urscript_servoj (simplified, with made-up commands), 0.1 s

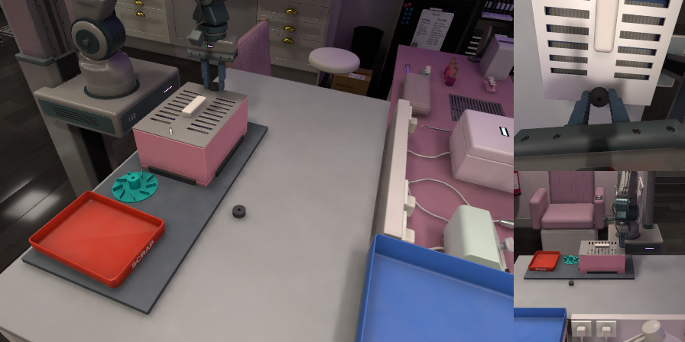R joints -9 9 -19 121 4 51 -111, 445 -55 1004, 0 0 -100, -99 -16 0, 27. Torso joints 498. Base. Camera 803 -760 1399, -24 72 -65, 94 35 5
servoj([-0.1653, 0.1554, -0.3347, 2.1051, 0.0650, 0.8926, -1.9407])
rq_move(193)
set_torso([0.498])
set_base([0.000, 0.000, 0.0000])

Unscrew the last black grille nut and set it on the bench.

servoj([-0.1075, 0.1492, -0.2733, 2.1034, 0.0495, 0.8967, -2.4076])
rq_move(255)
set_base([0.000, 0.000, -0.0003])
